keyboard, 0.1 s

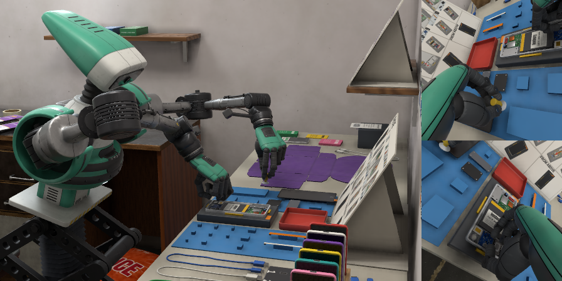R -4 577 1548, -7 100 2, 96 7 -28, 4, tips 18 33 107, 18 61 108, 6 43 74, -10 42 65, -21 39 59. L 151 540 1676, 0 100 0, -31 0 95, 4, tips 16 -36 125, 25 -55 126, 6 -56 125, -10 -43 56, -22 -42 51. Base. Camera 614, 0 25 97, 100 2 0

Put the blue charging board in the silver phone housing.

R> d6 r3 s8 q3 L> x4
